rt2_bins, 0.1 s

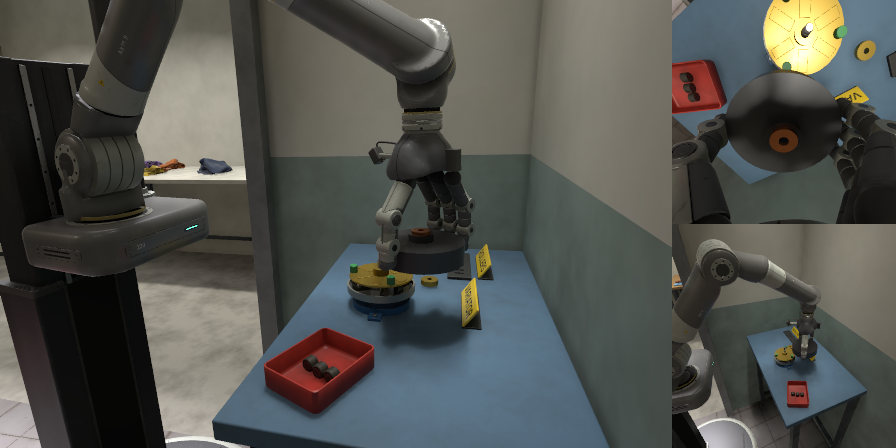R 633 106 151, 1 0 -100, 43 90 0, 128, tips 0 -77 176, 30 69 178, 0 74 178, -30 68 179. Base. Camera 781 -529 361, -41 87 -26, 91 41 -4

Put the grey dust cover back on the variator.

0 112 141 133 128 128 140 65 128 128 128 128 128 128 128 128 128 128 128 128 128 128 128
